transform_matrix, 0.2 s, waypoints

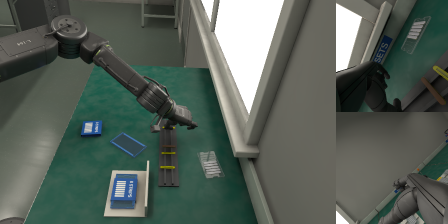R 486 -30 322, -15 98 -10, 98 16 8, 81, tips 13 -10 103, 18 89 104, 3 90 105, -11 90 102, -24 88 86. L 234 755 43, -32 20 -93, -52 -85 -1, 30, tips 12 -10 91, 13 -69 91, 5 -36 62, -8 -34 55, -18 -33 50. Base. Camera 740 303 630, -63 49 -61, 58 81 5
right matrix: -0.093 0.984 -0.155 0.486 0.087 0.163 0.983 -0.030 0.992 0.078 -0.101 0.322; gripper: 0.081; thumb: 0.013 -0.010 0.103; index: 0.018 0.089 0.104; middle: 0.003 0.090 0.105; ring: -0.011 0.090 0.102; little: -0.024 0.088 0.086
left matrix: 0.791 -0.524 -0.316 0.234 -0.484 -0.852 0.201 0.755 -0.374 -0.007 -0.927 0.043; gripper: 0.030; thumb: 0.012 -0.010 0.091; index: 0.013 -0.069 0.091; middle: 0.005 -0.036 0.062; ring: -0.008 -0.034 0.055; little: -0.018 -0.033 0.050
base: 0.000 0.000 0.000

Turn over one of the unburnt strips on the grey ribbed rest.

right matrix: -0.094 0.983 -0.154 0.486 0.086 0.163 0.983 -0.030 0.992 0.079 -0.100 0.322
left matrix: 0.695 -0.562 -0.449 0.197 -0.472 -0.827 0.305 0.753 -0.543 -0.001 -0.840 0.038; thumb: 0.013 -0.010 0.091; index: 0.013 -0.068 0.091; little: -0.017 -0.033 0.050
